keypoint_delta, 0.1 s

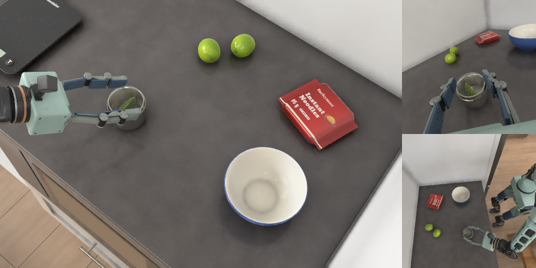R -115 783 508, 83 42 36, 40 1 -92, 66. Camera 857, 4 87 48, 100 -5 0

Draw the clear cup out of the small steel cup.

R500500500502500496498500504
